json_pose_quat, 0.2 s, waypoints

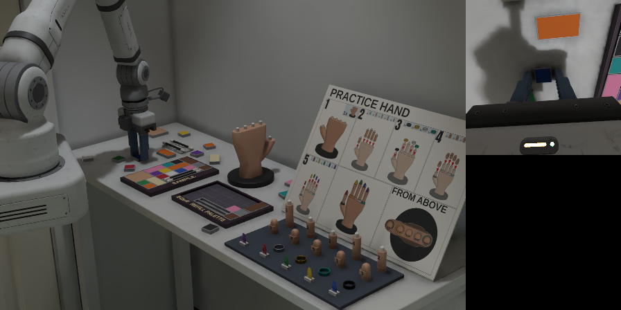R 383 375 17, 0 0 -100, 34 -94 0, 37. Base. Camera -34 -1532 737, 31 88 -35, 94 -35 -4
{"arm": {"position": [0.383, 0.375, 0.017], "rotation": [0.002, -0.985, -0.175, 0.001], "gripper": 0.037}, "base": [0.000, 0.000, 0.000]}

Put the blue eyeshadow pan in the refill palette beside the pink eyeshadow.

{"arm": {"position": [0.383, 0.375, 0.019], "rotation": [0.002, -0.985, -0.174, 0.001], "gripper": 0.024}}
